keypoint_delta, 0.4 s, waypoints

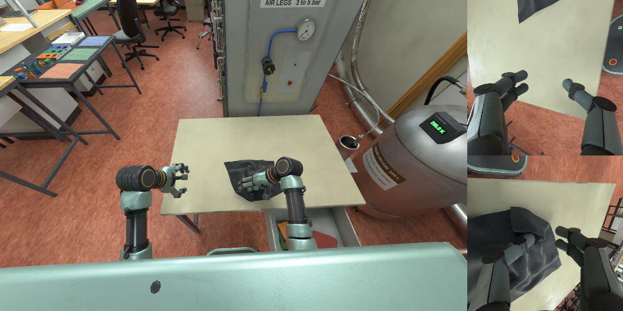R 54 667 287, -59 81 2, -81 -58 -6, 32, tips 0 -25 145, 12 24 147, -12 24 146. L -201 589 289, 23 88 41, 4 41 -91, 55, tips 0 37 145, 12 -35 147, -12 -35 146. Base. Head -3 55. Camera 1492, 0 82 57, 100 0 0

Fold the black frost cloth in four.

R500400501503503499495498499t500499500i500500500m500501500 L500403500500502496499498504t500500500i500500500m500500500 B500500500 E499500
